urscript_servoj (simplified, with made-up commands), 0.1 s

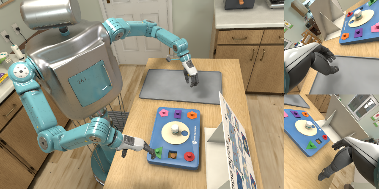R joints 47 13 -31 90 41 -84 -8, 542 -74 162, 0 0 -100, 70 71 0, 96, tips 15 -12 123, 21 106 124, 4 106 125. L joints -27 64 23 112 65 -50 0, 385 458 100, 2 -1 -100, -98 17 -2, 25, tips 15 -27 125, 24 -67 125, 7 -67 125. Torso joints 402. Base. Camera 931 -263 883, -60 41 -68, 66 74 -14
right: servoj([0.8279, 0.2193, -0.5379, 1.5709, 0.7115, -1.4738, -0.1466])
right: rq_move(0)
right: set_thumb([0.015, -0.012, 0.123])
right: set_index([0.021, 0.106, 0.124])
right: set_middle([0.004, 0.106, 0.125])
left: servoj([-0.4795, 1.1132, 0.3942, 1.9518, 1.1398, -0.8742, 0.0063])
left: rq_move(188)
left: set_thumb([0.015, -0.027, 0.125])
left: set_index([0.024, -0.067, 0.125])
left: set_middle([0.007, -0.067, 0.125])
set_torso([0.402])
set_base([0.000, 0.000, 0.0000])

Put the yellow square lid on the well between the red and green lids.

right: servoj([0.8275, 0.2189, -0.5392, 1.5687, 0.7099, -1.4720, -0.1474])
left: servoj([-0.6406, 1.0316, 0.6049, 1.8889, 1.2779, -0.8932, -0.2292])
set_base([0.000, 0.000, 0.0003])
